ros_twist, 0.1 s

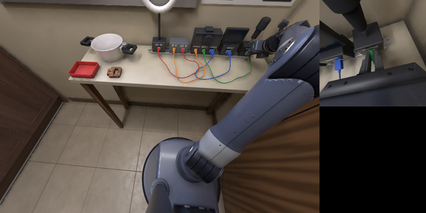R 614 -289 851, 67 -1 -74, -1 -100 0, 12. Base. Camera 8 158 1228, 51 4 -86, 8 -100 0

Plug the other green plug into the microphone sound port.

twist: {linear: {x: 0.006, y: 0.000, z: -0.002}, angular: {x: -0.01, y: 0.02, z: -0.03}}
gripper: {position: 0.024}
cmd_vel: {linear: {x: 0.000, y: 0.000}, angular: {z: 0.00}}
